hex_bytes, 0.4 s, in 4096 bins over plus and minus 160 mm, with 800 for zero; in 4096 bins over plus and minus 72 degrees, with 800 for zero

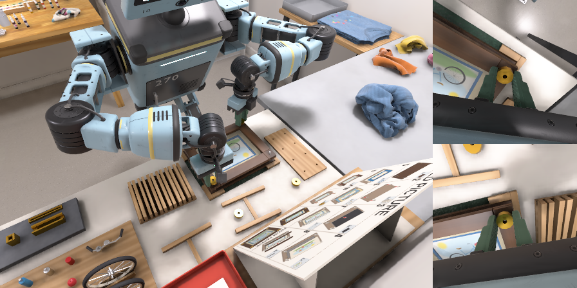R -19 648 426, 0 100 1, -86 0 -50, 25. L 83 646 684, 0 100 0, 65 0 76, 25. Base. Camera 706, -1 75 66, 100 1 0

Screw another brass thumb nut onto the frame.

7FF8017F580780AD60D6B7FE7FA8027FA804D57D70800800800
